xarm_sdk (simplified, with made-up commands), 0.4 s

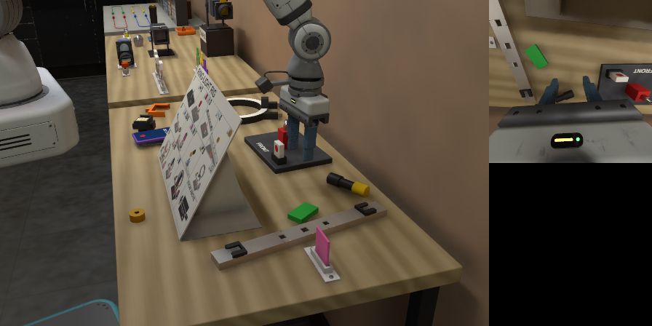R 563 -250 816, -3 3 -100, 8 100 2, 48. Base. Camera 31 -961 1220, 44 78 -44, 87 -50 -2
arm.set_servo_cartesian([563.4, -250.5, 815.6, 178.7, -2.0, 175.3])
arm.set_gripper_position(369)
base.move(0.0, 0.0, 0.0)

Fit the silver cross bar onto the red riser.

arm.set_servo_cartesian([532.9, -341.1, 793.7, 178.4, -2.4, 178.2])
